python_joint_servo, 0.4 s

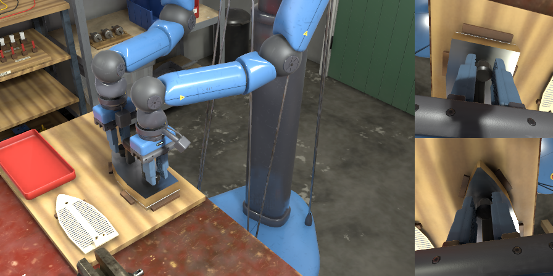R joints -6 -3 101 0 -98 -68, 417 -178 868, 0 0 -100, -96 26 0, 23. L joints -32 15 78 0 -94 -73, 463 -22 868, 0 0 -100, 97 -26 0, 24. Torso joints 785. Base. Camera 1129 570 1623, -67 -45 -59, -55 84 -1
right.servo_j([-0.112, -0.049, 1.758, 0.001, -1.709, -1.191])
right.gripper.move(0.023)
left.servo_j([-0.556, 0.268, 1.363, 0.001, -1.633, -1.277])
left.gripper.move(0.024)
torso.move(0.785)
base.move(0.000, 0.000, 0.000)

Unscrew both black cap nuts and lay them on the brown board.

right.servo_j([-0.111, -0.031, 1.738, 0.001, -1.707, -1.892])
right.gripper.move(0.033)
left.servo_j([-0.565, 0.254, 1.382, 0.000, -1.638, -0.570])
left.gripper.move(0.039)
